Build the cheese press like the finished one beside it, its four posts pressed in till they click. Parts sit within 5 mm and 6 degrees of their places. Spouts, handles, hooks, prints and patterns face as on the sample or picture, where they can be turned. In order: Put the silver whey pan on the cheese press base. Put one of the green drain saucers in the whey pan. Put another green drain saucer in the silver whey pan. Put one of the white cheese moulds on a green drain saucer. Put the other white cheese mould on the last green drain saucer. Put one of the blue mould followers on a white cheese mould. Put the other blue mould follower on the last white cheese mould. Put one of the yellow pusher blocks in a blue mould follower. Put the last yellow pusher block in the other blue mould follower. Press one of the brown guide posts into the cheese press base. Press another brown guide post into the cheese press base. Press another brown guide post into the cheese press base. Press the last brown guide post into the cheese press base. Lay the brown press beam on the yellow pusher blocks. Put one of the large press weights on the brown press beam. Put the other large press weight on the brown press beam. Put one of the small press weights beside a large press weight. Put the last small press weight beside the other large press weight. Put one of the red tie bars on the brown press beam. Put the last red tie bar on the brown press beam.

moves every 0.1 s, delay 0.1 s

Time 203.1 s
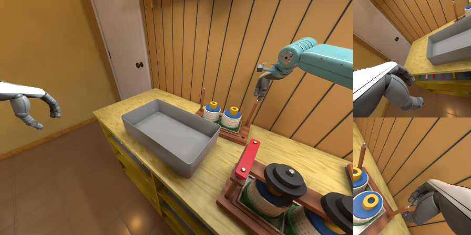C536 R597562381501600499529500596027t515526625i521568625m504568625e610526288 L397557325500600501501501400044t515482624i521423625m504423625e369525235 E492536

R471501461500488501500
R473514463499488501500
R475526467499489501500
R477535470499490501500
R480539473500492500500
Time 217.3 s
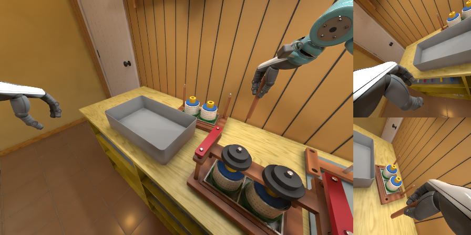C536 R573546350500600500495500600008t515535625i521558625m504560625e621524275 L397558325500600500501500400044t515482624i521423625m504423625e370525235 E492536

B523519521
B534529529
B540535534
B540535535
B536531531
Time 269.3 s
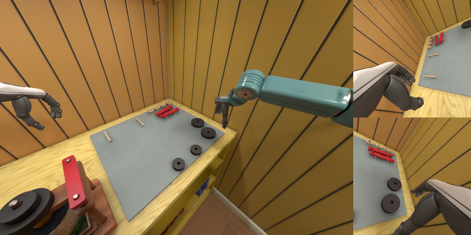C536 R550585364500600499504501600096t515490624i521604625m504603625e607538294 L397558326500600500501500400044t515482624i521423625m504423625e369525236 E492536

R488542521500505500500
R490533517
R493523512501502500500
R497512506
hold
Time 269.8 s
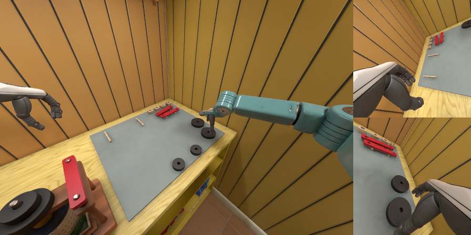C536 R544604374500600499511501599096t515490624i521604625m504604625e596546301 L397558326500600500501500400044t515482624i521423625m504423625e369525236 E492536

hold
hold
hold
R500508500
R500516500500500501500
R500519500e498506501
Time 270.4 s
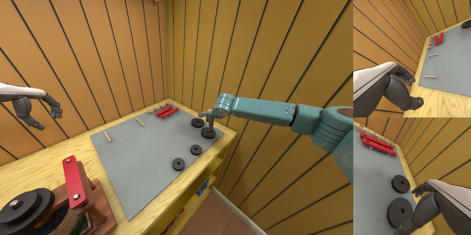C536 R544607374500600500511500599096t515490624i521604625m504604625e596548301 L397558326500600501501501400044t515482624i521423625m504423625e369525236 E492536

R500517501t500505501i500495501m500498500
R500515501t500507501i500493501m500495500
R500512500t500506500i500494500
R500506500t500504500i500497500m500495500
R500502500t500504500i500497500m500495500
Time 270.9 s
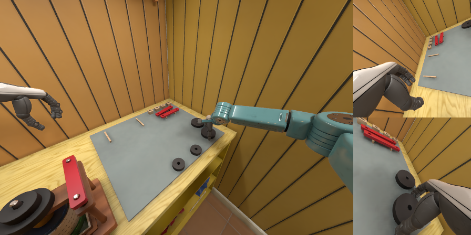C536 R544615374500600500511500599086t515496625i521596626m504599625e595551302 L397558326500600501501501400044t515482624i521423625m504423625e369525236 E492536

Rt500505500i500496500m500495500
Rt500505500m500495500
Rt500499500i500497500m500495500
Ri500496500m499500500
Rt500499500m500501500
Ri500501500m500500499
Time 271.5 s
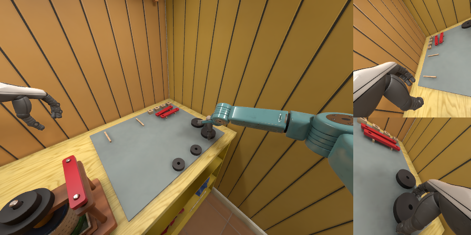C536 R544616374500600500511500599078t515499624i521590626m504593625e595551302 L397558326500600501501501400044t515482624i521423625m504423625e369525236 E492536

Rt500511501i500495500m500496500
Rt501521500i499488500m500492500
Rt501528499i499483500m500490500
hold
Rt501528498i499482499m501490499
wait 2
R500493500
R499485499
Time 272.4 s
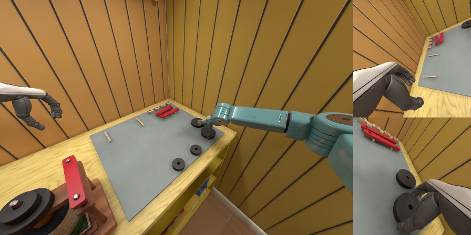C536 R544616374500600500511500599072t515503625i521589626m504591625e595551302 L397558326500600501501501400044t515482624i521423625m504423625e369525236 E492536

R498473494
R496465485500499500500
R494457476500498500500e513480493
R492453469500496500500e515477491
R492452465500496500500e514477490
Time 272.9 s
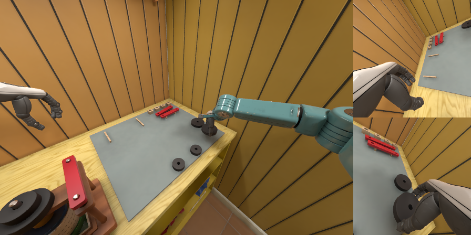C536 R542603368500600500510500600072t515503625i521589626m504591625e599546299 L397558326500600500501500400044t515482624i521423625m504423625e369525235 E492536

R492454464500496500500e512479490
R492454465500496500500e510481491
R491454465499496500500e508481492
R491454465499497500500e505479493
R491453464500497500500e503477493
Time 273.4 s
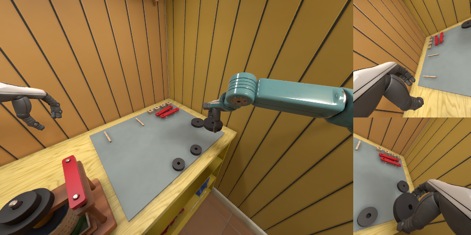C536 R538579350499600500502500600072t515503625i521589626m504591625e605535294 L397558326500600500501500400044t515482624i521423625m504423625e369525235 E492536

R492454464500496500500e501477494
R492454465499496500500e499478494
R491454465499496500500e498478495
R491457467499497500500e495476495
R493465473500497500500
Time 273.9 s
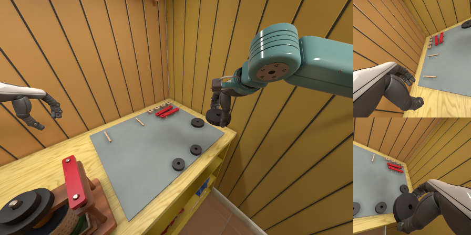C536 R534556331499600500496500600072t515503625i521589626m504591625e605524291 L397558326500600500501500400044t515482624i521423625m504423625e369525235 E492536

R495475481
R498485491499499500500
hold
hold
hold
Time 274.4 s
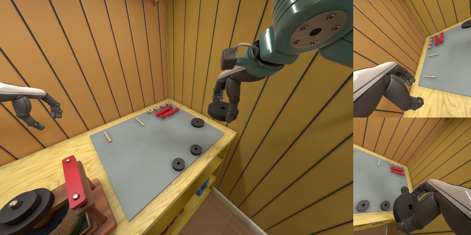C536 R532545323499600500493500600072t515503625i521589626m504591625e604518290 L397558326500600500501500400044t515482624i521423625m504423625e369525236 E492536

hold
hold
R499498499
hold
R499498500
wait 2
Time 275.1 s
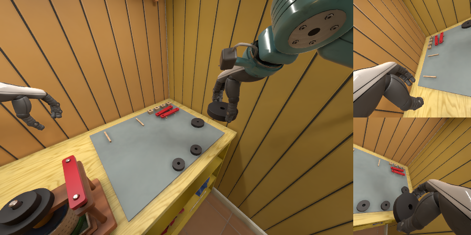C536 R531545323499600499493500600072t515503625i521589626m504591625e604517290 L397558326500600501501501400044t515482624i521423625m504423625e369525236 E492536

B500500499
B502499492
R500498499 B504497479
B507494464
Rt500527498 B510492450
B512490440
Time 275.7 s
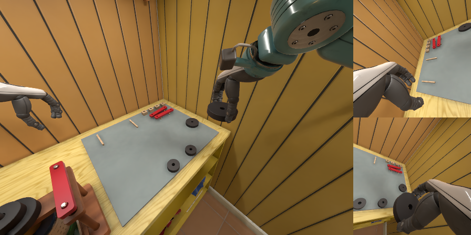C536 R531545323500600500493500600072t515503625i521589626m504591625e604517290 L397558326500600501501501400044t515482624i521423625m504423625e369525236 E492536

B513489433
B513489430
B513489430
B513489434
B512490441
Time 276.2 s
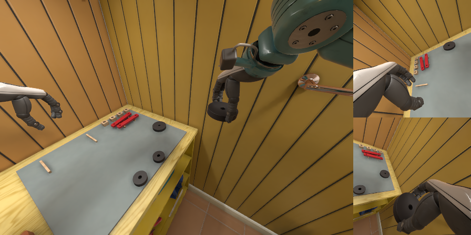C536 R531545322499600499493500600072t515503625i521589626m504591625e604517290 L397558326500600500501500400044t515482624i521423625m504423625e369525236 E492536

B509492451
R499498499 B507495464
B504497479
hold
hold
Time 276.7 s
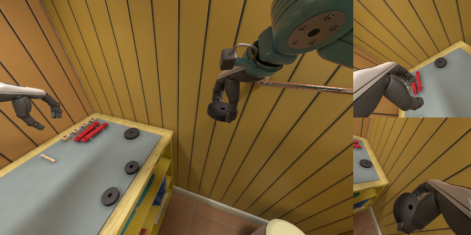C536 R531545323499600499493500600072t515503625i521589626m504591625e604518290 L397558326499600500501500400044t515482624i521423625m504423625e369525236 E492536

hold
hold
hold
L506507506500501500500t500504500i500496500m500496500
L512514514t500510500i500491500m500491500
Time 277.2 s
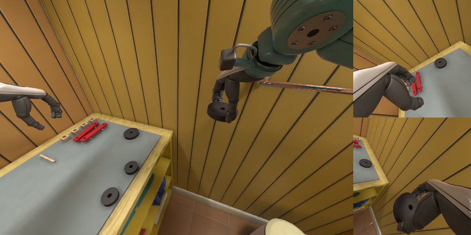C536 R531545323499600499493501600072t515503625i521589626m504591625e604518290 L397558326500600500501500400044t515482624i521423625m504423625e369525235 E492536

L518523523500502500500t500515500i500486500m500486500
L523528528500503500500t500517500i500484500m500484500
L525531530500503500500t500517500i500486501m500483500
L526532531500503500500t500512500i500488500m500488500
L527532531500503500500t500506499e518501534
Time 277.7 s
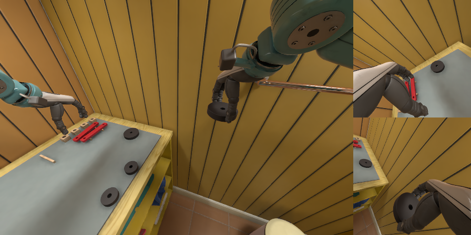C536 R531545323499600499493500600072t515503625i521589626m504591625e604517290 L407570338499600500497500400085t515503625i522402626m504403626e373524248 E492536

L527532531501503500500e520504535
L526531531501503500500t500501500e522506534
L526532531501504500500
L526531532500504500500
L526531532500503500500
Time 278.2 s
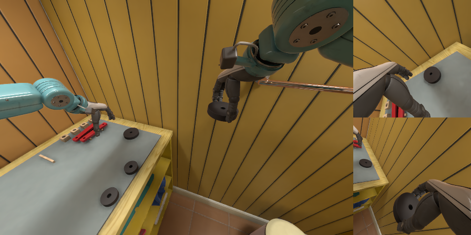C536 R531545322499600499493501600072t515503625i521589626m504591625e604517290 L421587354499600500491500400096t515510624i522397625m504397626e385527267 E492536

L525530531501503499500
L524529528501503499500
L519523522501502500500
L513516516
L506508508501501500500
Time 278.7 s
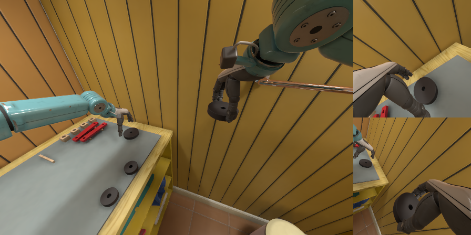C536 R531545322499600499493500600072t515503625i521589626m504591625e604517290 L434603370500600499485499401096t515509624i522397625m504397626e400537282 E492536

hold
Rt502527498 L500499500
hold
hold
hold
L500508500
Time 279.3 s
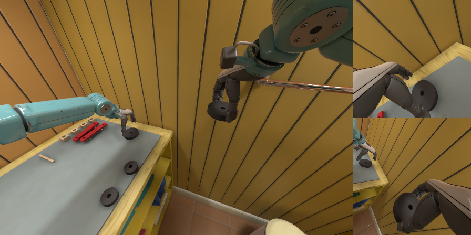C536 R531545322499600499493501600072t515503625i521589626m504591625e604517290 L435605372500600500484500401096t515509624i522397625m504397626e402539283 E492536

L500516500
L501520500e505507502
L500518500t500497501i500505501m500502500
L500514500t500495501i500507501m500504500
L501513500t500495500m500504500
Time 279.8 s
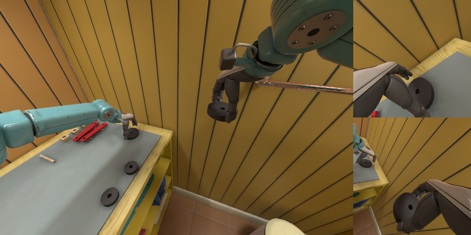C536 R531545323499600500493500600072t515503625i521589626m504591625e604518290 L435612373500600500484500401096t515509624i522398625m504397626e404543285 E492536

L500507501i500504500m500504500
Lt500497500i500503500m500504500
Lt500496500i500503500m500504500
Lt500495500i500503500m500505500
Li500503500m500505500
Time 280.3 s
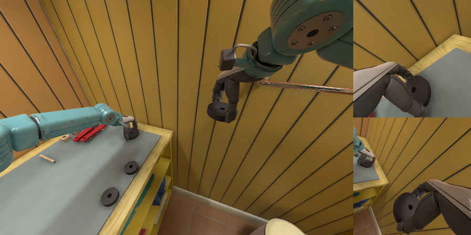C536 R531546323499600499493501600072t515503625i521589626m504591625e604518290 L436616373500600500484500401082t515502625i521406626m504404626e405545285 E492536

Lt500496500i500503500m500505500
Lt500501500i500498500m500505500
Lm500505500
Lt500499500i500499500m500500499
Lt500489500i499507500m500503499
Lt501478500i499513500m500506499
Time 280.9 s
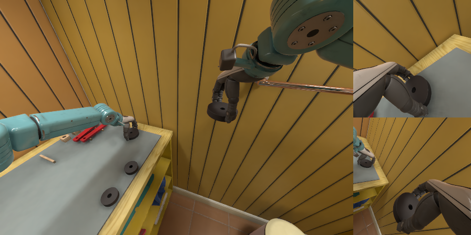C536 R531546323499600499493501600072t515503625i521589626m504591625e604518290 L436616373500600500484500401076t515500624i521406626m504411625e405545285 E492536

Lt501472498i499517500m500510499
hold
Lt501472498i500518500m500512499
Lt501473498
hold
L500498499
L500493499
L499485499
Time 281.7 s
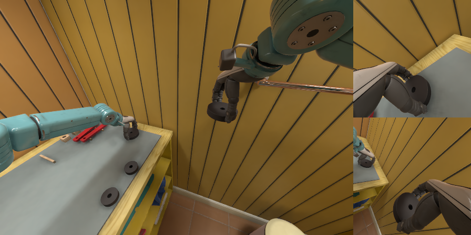C536 R531546323499600499493501600072t515503625i521589626m504591625e604518290 L436616372500600500484500401071t515496625i521410626m504412625e405545285 E492536

L496473494
L492464485
L486458475e472471479
L482456468500501500500e467472472
L480456465e468474469
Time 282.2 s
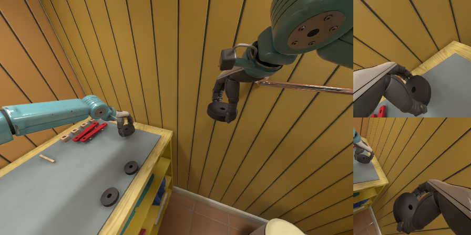C536 R531546323499600499493501600072t515503625i521589626m504591625e604518290 L432603367500600500484500401071t515496625i521410626m504412625e396536279 E492536

L480457464499501500500e470478466
L480456464e472480464
L480456464500501500500e476485465
L480456465e478487463
L479457465499501500500e481491465
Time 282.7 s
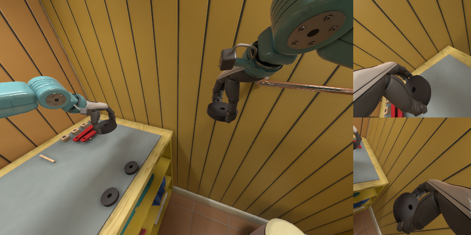C536 R531546323499600499493501600072t515503625i521589626m504591625e604518290 L421581348500600501483501401071t515496625i521410626m504412625e381526261 E492536

L480458465e483495466
L481458467499501500500e486494467
L485466473
L489476481500501500500
L495487490
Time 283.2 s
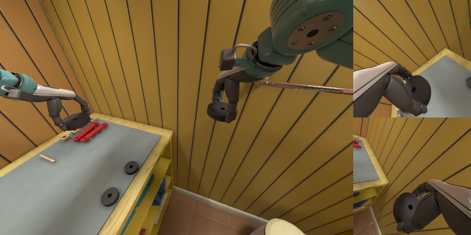C536 R531546323499600499493500600072t515503625i521589626m504591625e604518290 L411561331500600500482500402071t515496625i521410626m504412625e372523244 E492536

hold
L500497499
hold
hold
hold
hold
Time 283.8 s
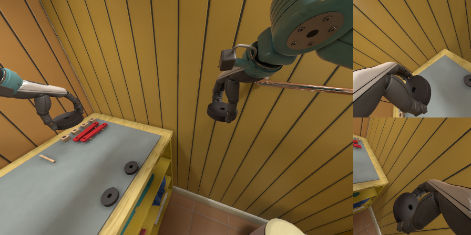C536 R531546323499600499493501600072t515503625i521589626m504591625e604518290 L410558329500600500481500402071t515496625i521410626m504412625e371523241 E492536

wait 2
B498502504
B491507517
B481513533
B473518548
B467522559
Rt500527498i499482499 L500497498 B464524564
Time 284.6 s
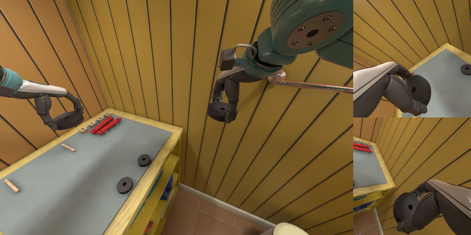C536 R531546323499600499493501600072t515503625i521589626m504591625e604518289 L410558328500600500481500402071t515496625i521410626m504412625e371523241 E492536

B464523563
B468521557
B474517547
B482512532
B492505515
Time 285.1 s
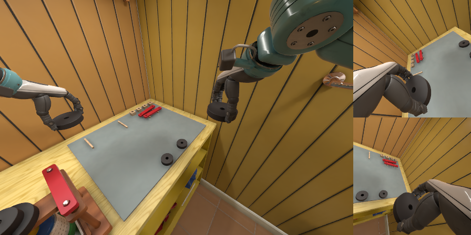C536 R531545323500600500493500600072t515503625i521589626m504591625e604518290 L410558329500600500481501402071t515496625i521410626m504412625e372523242 E492536

Lt500472498m500511499 B496504509
B493511520
B485520538
L494497496500500499500 B478528553
B474533562
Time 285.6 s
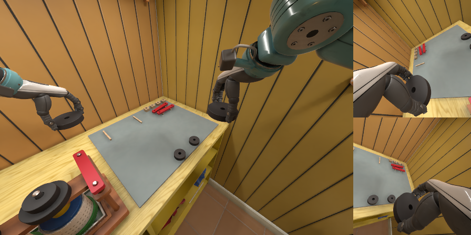C536 R531546323499600499493501600072t514503625i521589626m504591625e603518289 L410558328499600500481500402071t515496625i521410626m504412626e371523241 E492536

B473535565
L501498499 B474533562
B477529554
B482522542
B490513526
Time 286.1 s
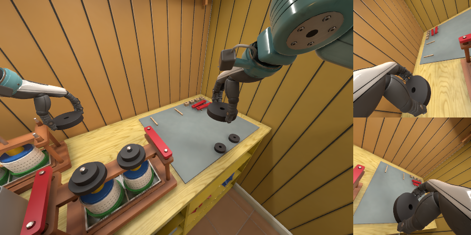C536 R531546323500600499493501600072t514503625i521589626m504591625e604518290 L410558328501600500481500402071t514496625i521410626m504412626e372523242 E492536

B496505511
Rt502527498m501490499 B498507512
B496517526
B492529544
B488538557
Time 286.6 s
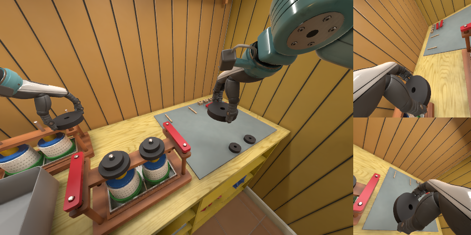C536 R531546323499600499493501600072t514503625i521589626m504591625e602518289 L410558328500600500481500402071t514496625i521410626m504412626e370523241 E492536

Lt502472498 B486542564
B486542565
B487539560
B489532549
B493523535
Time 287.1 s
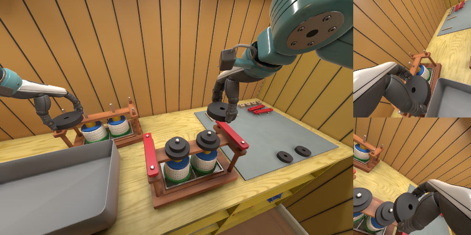C536 R531546323500600499493501600072t515503625i521589626m504591625e604518290 L410558328500600500481500402071t514497625i521410626m504412626e372523241 E492536

B496511518
B499506510
B501511517
Lt503472498 B502523534
B501535550
